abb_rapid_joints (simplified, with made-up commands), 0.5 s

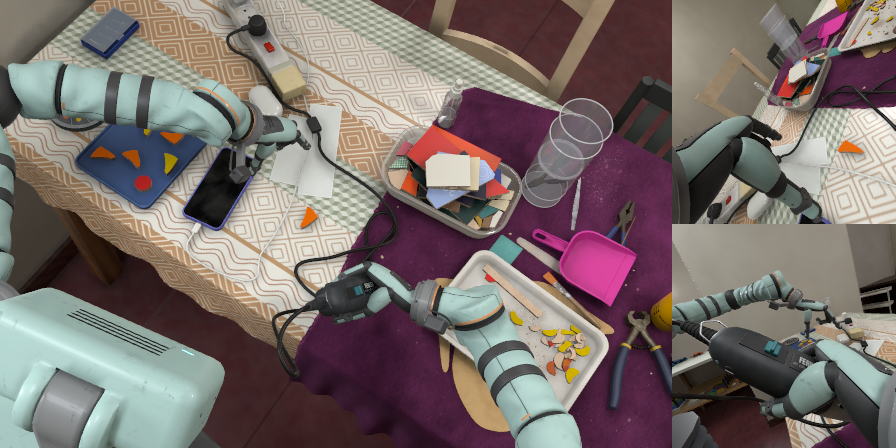R joints 93 55 -96 89 -13 64 123, 446 -23 162, -80 48 -36, 48 87 9, 13, tips 12 14 106, 21 47 104, 5 32 91. L joints 88 73 -76 107 84 -60 60, 587 202 131, 0 0 -100, -94 35 0, 61, tips 13 11 103, 13 -89 104, 5 -37 62. Torso joints 170. Base. Camera 126 -202 1155, 38 23 -90, 63 -77 7
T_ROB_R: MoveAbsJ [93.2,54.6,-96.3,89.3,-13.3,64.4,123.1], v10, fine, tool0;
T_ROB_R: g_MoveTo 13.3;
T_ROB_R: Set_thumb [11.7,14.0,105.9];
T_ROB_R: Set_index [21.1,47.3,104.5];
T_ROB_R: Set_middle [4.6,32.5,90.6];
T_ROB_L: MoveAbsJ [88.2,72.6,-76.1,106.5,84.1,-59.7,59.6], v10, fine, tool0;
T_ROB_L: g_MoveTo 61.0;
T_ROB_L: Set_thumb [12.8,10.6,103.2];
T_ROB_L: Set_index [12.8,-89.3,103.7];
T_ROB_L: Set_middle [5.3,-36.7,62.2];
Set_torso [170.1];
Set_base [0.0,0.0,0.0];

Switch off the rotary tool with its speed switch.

T_ROB_R: MoveAbsJ [89.5,54.7,-90.4,85.8,-12.2,63.4,113.5], v80, fine, tool0;
T_ROB_R: g_MoveTo 0.3;
T_ROB_R: Set_thumb [14.9,28.6,105.1];
T_ROB_R: Set_index [16.9,33.2,98.8];
T_ROB_R: Set_middle [5.1,29.4,87.0];
T_ROB_L: MoveAbsJ [83.3,71.8,-72.5,112.1,75.1,-48.2,54.3], v150, fine, tool0;
T_ROB_L: g_MoveTo 40.9;
T_ROB_L: Set_thumb [13.0,-0.9,105.6];
T_ROB_L: Set_index [12.8,-77.0,106.3];
T_ROB_L: Set_middle [5.2,-36.6,62.2];
Set_base [0.0,-0.1,0.0];
